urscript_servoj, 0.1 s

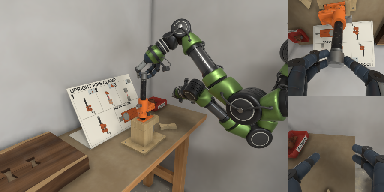R joints 6 9 120 -52 -83 154, 473 -463 160, -27 -80 -53, -95 32 -1, 66, tips 0 -42 146, 12 41 147, -12 41 147. L joints -42 61 73 -37 -94 -96, 689 -241 343, 42 -44 -79, 72 70 -1, 27, tips 0 22 144, 12 -22 146, -12 -21 146. Torso joints 495. Base. Camera 611 558 528, 9 -94 -33, -100 -10 1
servoj([0.0994, 0.1560, 2.1000, -0.9016, -1.4470, 2.6896]) # right
rq_move(122) # right
set_thumb([0.000, -0.042, 0.146]) # right
set_index([0.012, 0.041, 0.147]) # right
set_middle([-0.012, 0.041, 0.147]) # right
servoj([-0.7267, 1.0687, 1.2768, -0.6492, -1.6330, -1.6823]) # left
rq_move(201) # left
set_thumb([0.000, 0.022, 0.144]) # left
set_index([0.012, -0.022, 0.146]) # left
set_middle([-0.012, -0.021, 0.146]) # left
set_torso([0.495])
set_base([0.000, 0.000, 0.0000])

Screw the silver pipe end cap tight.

servoj([0.1004, 0.1558, 2.0992, -0.9009, -1.4459, 2.6896]) # right
rq_move(121) # right
set_index([0.012, 0.042, 0.147]) # right
set_middle([-0.012, 0.042, 0.147]) # right
servoj([-0.5761, 1.0596, 1.2922, -0.0886, -1.4349, -2.1837]) # left
rq_move(232) # left
set_thumb([0.000, 0.003, 0.137]) # left
set_index([0.012, -0.005, 0.141]) # left
set_middle([-0.012, -0.004, 0.140]) # left
set_base([0.000, 0.000, 0.0002])
